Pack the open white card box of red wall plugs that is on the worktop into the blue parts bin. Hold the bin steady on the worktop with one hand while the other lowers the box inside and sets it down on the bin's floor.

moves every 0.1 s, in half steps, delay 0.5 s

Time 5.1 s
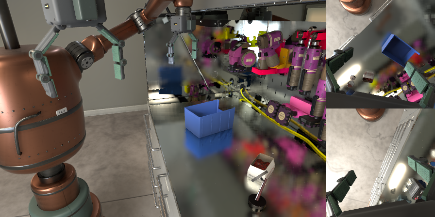C523 R463530358500600500571500570138e375480362 L523544483500600500571500570138e474503554

hold
R500504500e502516489 L499504498
R500516500e505546471 L499516498e507526500
R500536500e511582454 L499534498e512550499
R500556497e515608446 L502552499e513570500
R502570496e516622445 L502568499e511578502
R500566497e516612455 L502566499e510574500
R499560498e516600465 L498560501e507568500
R497552500e515588474 L498552501e506564498
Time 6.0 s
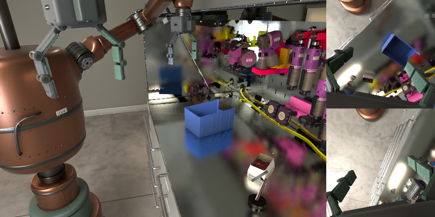C523 R463531358500600500571500570138e375482361 L523545483500600500571500570138e474504554

R497554500e516590475 L498552501e506564498
R500558500e518594477 L499556498e506566498
R499562498e521600474 L500560500e504566499
R498558501e522598476 L497556500e504564499
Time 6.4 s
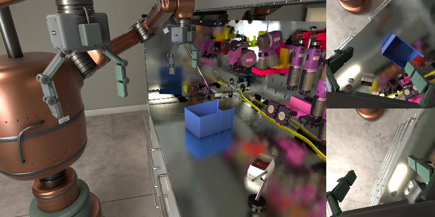C523 R463542358500600500571500570138e377499352 L523555483500600500571500570138e476516554

R497544502e521590482 L498546501e503560498
Re517564490 L497526502e503546498
Le502526496
hold
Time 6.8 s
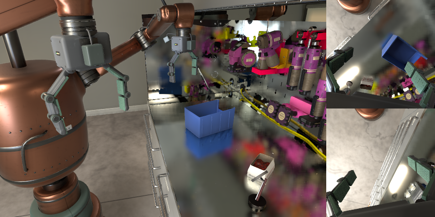C523 R463551358500600500571500570138e379514347 L523564483500600500571500570138e477526554

hold
hold
L499502498
hold
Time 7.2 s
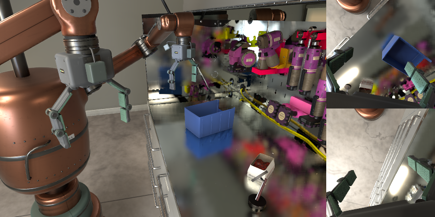C523 R463558358500600500571500570138e382529344 L523571483500600500571500570138e478536554

R502504509500498497460 L504504495500500500496
R514512532498492491460e493486500 L517510480499500498500
R530522560498484484460e485472504 L537522459496500495500
R546536588496474475460e491474504 L557534437495500494500
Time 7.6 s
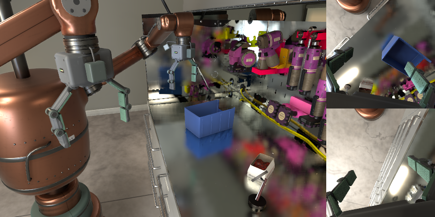C523 R463557358500600500571500570138e383530344 L523571483500600500571500570138e478537553

R556542608495468471460e501494504 L571544424492498493500
R560548620496466468460e512514503 L578548414491498492500
R564550625496464465460 L581548408490498490500
R567548625496464465460 L583548407492498489500
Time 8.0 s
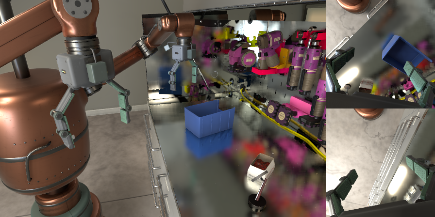C523 R464558360502600500570499572128e383530344 L524572482500600500571500570134e478537553

R566548628498464464460e540550510 L582548410492498489500
R565548626496464465466e542556513 L582548410492498489500
R565548626498464464500e545558516 L584548409492500489500
R565548626496464465500e544554522 L584546406489500488500
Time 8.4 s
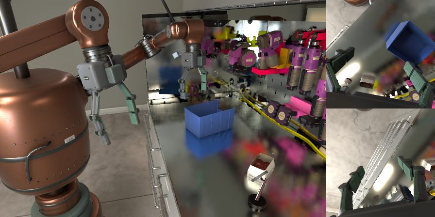C523 R473565377517598498556492582092e383527345 L535579470503600496571500571134e484536545

R565548626496464465500e545550526 L584544406489500488500
R564548627496464465500 L584542406489498488500
R566548628496464465500 L586540408492498489500
R564548627496464465500 L586538408492498489500e530518404
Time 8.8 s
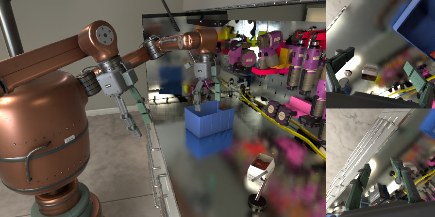C523 R484573397535593501537485592056e388534347 L548586455508599492570500572134e491535534

R565548626498464464500 L586536405492498489500e527520397
R565548626498464464500 L586536405490498487500
R565546626498464464500e543562550 L584538406490498487500
R564546625496464465500e542564556 L581544411492498489500
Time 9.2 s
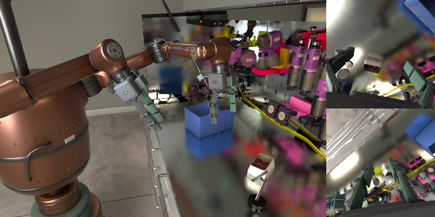C523 R495581417551586507515483597045e396542351 L561593440513598487570500572134e497537521

R559544618495466466500e538560557 L571550421492500489500
R552538601497470470500e531556551 L556554438493500490500
R541528577498478477500 L539548455494500492500
R523518548499486486500 L522532476
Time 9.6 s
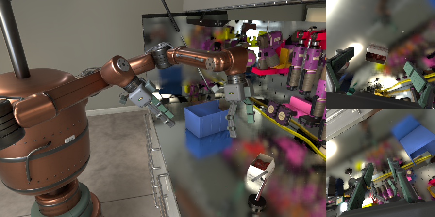C523 R505589437564575517492485599045e404551358 L575599425517597483569500572134e501540504

hold
hold
R500498497500500497500
R499498498
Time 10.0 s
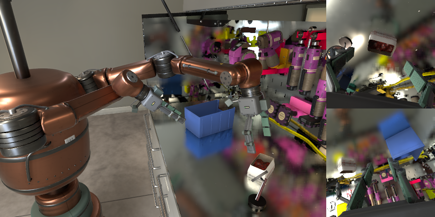C523 R515595455572564527472490596045e410560368 L586608413522595479569500573134e503547487

hold
hold
hold
hold
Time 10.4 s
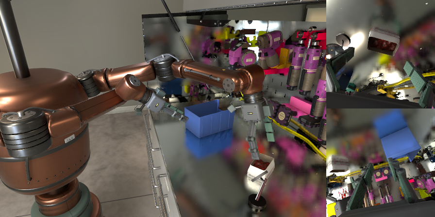C523 R517597460573561530468492594045e412563371 L588611411523595478569500573134e504550483

hold
hold
L497496500
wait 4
L501528502
L500556503499498498500
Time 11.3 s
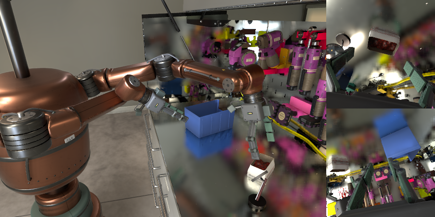C523 R517597460574560530468492594045e412563371 L588611411523595478569500573134e504550484

L500586503
L501596502
L501590502
L497576500
R499498498 L497548500
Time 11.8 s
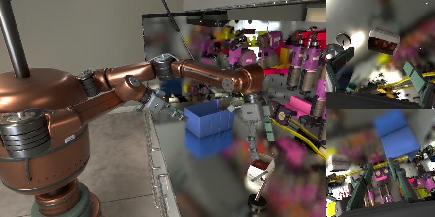C523 R517597460574560530468492594045e412563371 L588611411523595478569500573134e504550484

L498524501
hold
L500500500500500500463
hold
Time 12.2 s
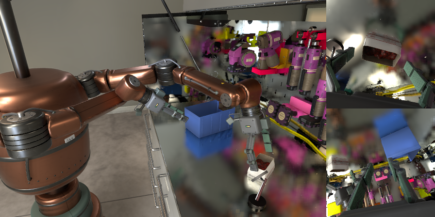C523 R517597460574561530468492594045e412563371 L588625412524594478568500573134e505556486

hold
hold
hold
hold
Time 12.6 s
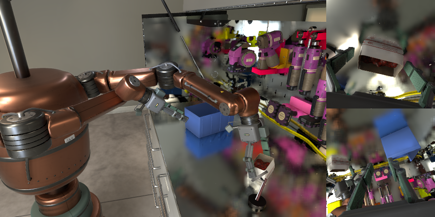C523 R517597460574561530468492594045e412563371 L588631412524594478568500573134e505559486

hold
hold
L497496500e500490497
L498484501
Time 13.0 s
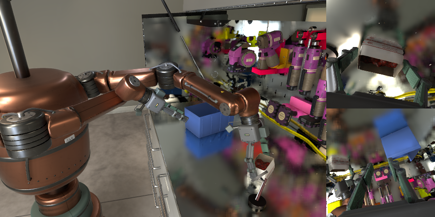C523 R517597459574560530468492594045e412563370 L588632412524594478568500573115e505559486

L498470501
L498444507
L494422512
L491406522
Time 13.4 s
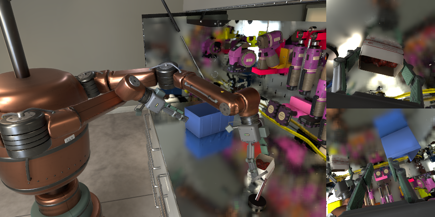C523 R517597459574560530468492594045e412563370 L588631412524594478568500573103e505559486

L487406530
L487414532
L487426532
L490450523
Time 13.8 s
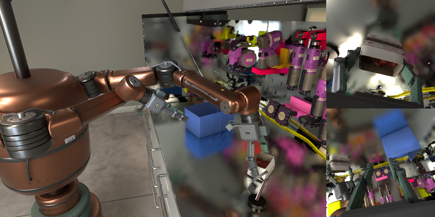C523 R518597459574561530468492594045e412564370 L588629412524595478568500573103e505557486

hold
hold
hold
R512498509500498497500 L494486519500504500500e496488521
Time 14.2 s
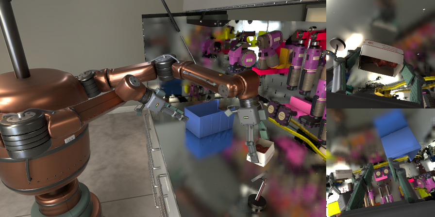C523 R517597459574561530468492594045e412563370 L587615416524594478568500573103e504551491

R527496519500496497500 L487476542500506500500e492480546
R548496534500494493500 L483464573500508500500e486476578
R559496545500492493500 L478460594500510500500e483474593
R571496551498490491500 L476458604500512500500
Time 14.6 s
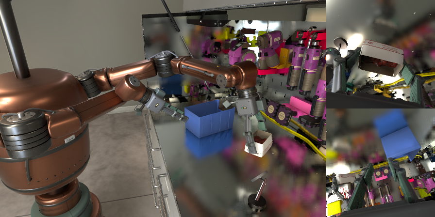C523 R517597459574561530468492594045e412564370 L586609419524595478568500573103e504548495

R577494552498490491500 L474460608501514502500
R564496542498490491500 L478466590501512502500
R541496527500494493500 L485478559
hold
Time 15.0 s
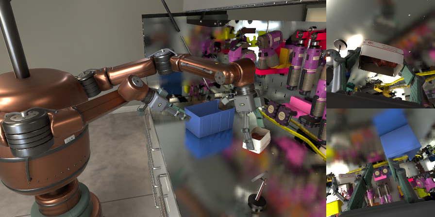C523 R521597462574560531466492594045e413564374 L585607423524594477570500572103e503546500

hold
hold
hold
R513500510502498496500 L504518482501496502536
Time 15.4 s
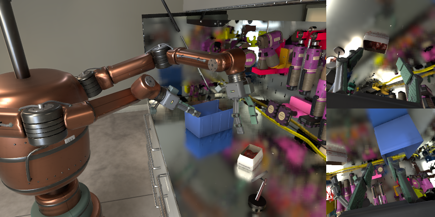C523 R533596470574557535461495592045e417564386 L581600440523594476574499567097e500542516

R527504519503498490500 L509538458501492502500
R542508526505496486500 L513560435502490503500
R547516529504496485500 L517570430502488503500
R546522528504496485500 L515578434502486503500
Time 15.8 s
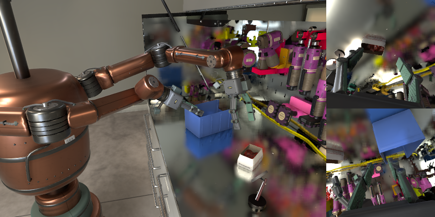C523 R535596471575555536460495591045e418564388 L580599443522595476576500566097e499542519

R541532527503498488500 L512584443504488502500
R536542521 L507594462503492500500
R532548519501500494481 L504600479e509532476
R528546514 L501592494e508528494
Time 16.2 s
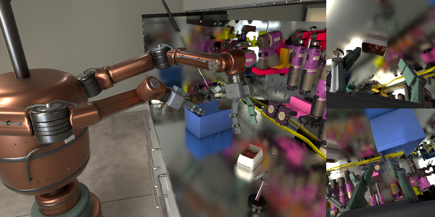C523 R538597473577552537458496591045e419567392 L581604439521595477573500568112e501544514

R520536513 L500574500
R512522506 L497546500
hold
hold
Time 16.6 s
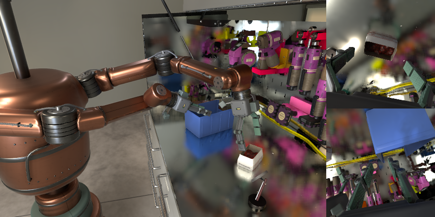C523 R546601477579546540456497590045e420573400 L584617429521596480569500572133e504550503

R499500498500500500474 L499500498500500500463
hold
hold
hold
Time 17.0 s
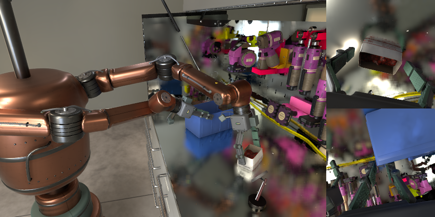C523 R550608480580545540456498590026e420576408 L584630428521596480568500573133e505554502

hold
hold
hold
hold
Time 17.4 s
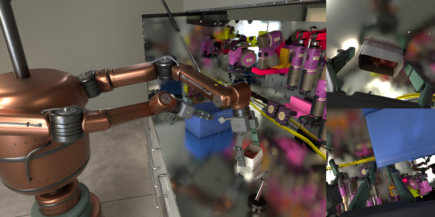C523 R550609480580545540456498590026e420577408 L584631428521596480568500573129e505554502

hold
hold
L498496501500500500504
L498484501
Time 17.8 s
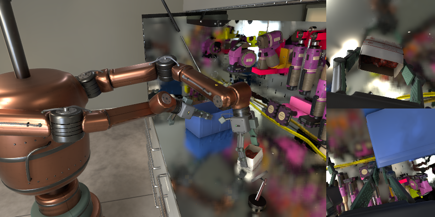C523 R550609479580545540456498590006e420577408 L584631428521596480569500573104e505555501

R498500501 L498468501
L496444505
L496424511
L490410523
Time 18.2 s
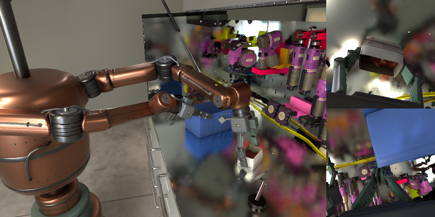C523 R550609479580545540456498590002e420577408 L584631428521596480569500573103e505555501

L490406530
L488412534
L487426532
L490450523
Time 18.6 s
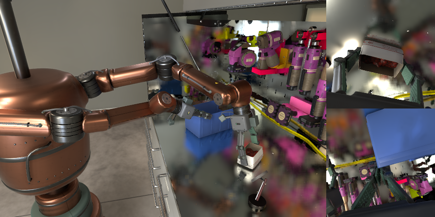C523 R550609479580545540456498590002e420577408 L584628428521596480569500573103e505553502

Le492486513
hold
hold
L498496501
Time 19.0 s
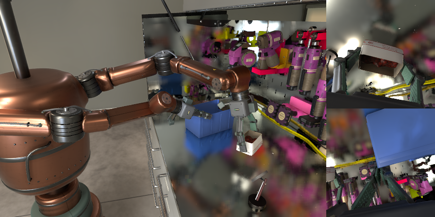C523 R550609479580545540457498590002e420577408 L583615432521596480568500573103e503548507

hold
hold
L497478522499504498500
L495462546499508498500
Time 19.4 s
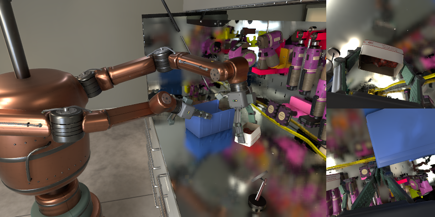C523 R550609479580545540457498590002e420577408 L582609435521596480569500573103e502546510

L490442580499512498500
L486434604500516500500
L483436620500520500500
L482442632500522500500
L478454640500522500500
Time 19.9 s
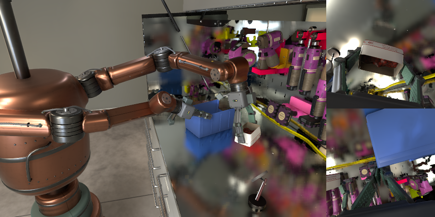C523 R550609480580545540456497590002e420577408 L582609435521596480569500573103e502545510

L474468645501522502500
L469480644501522502500
L462488642501522502500
L449494639500522500500
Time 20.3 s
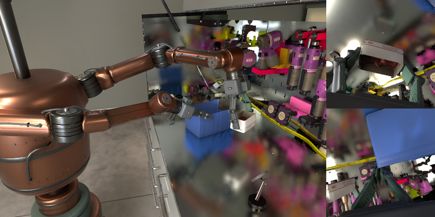C523 R550609480580545540456498590002e420577408 L580600450520595478574500567103e498543522

L434498632500520500500
L419510619500518500500
L413530601500514500500
L430568570e437502565
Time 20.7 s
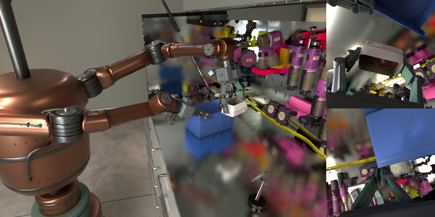C523 R550609480580545540457498590002e420577408 L577594472517595476582500557103e491541537

L456604541
L479626516501502502500
L492630503
L496614501
